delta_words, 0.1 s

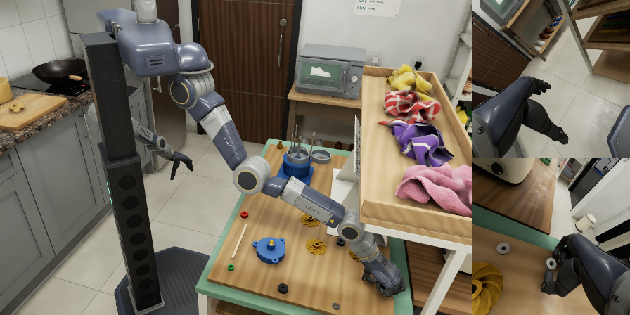R 431 843 648, 4 100 5, 84 0 -54, 20, tips 17 22 107, 17 71 107, 6 44 74, -10 40 66, -21 39 60. L -254 986 1419, 0 100 0, -71 0 -70, 96, tips 15 12 123, 21 -106 124, 4 -106 125, -13 -107 122, -28 -104 102. Base. Camera 1655, 1 53 85, 100 -2 0

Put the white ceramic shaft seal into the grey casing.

R down 1 close 4t500504500i500496500m500500501r500501499l500500499 L right 0 B500500500
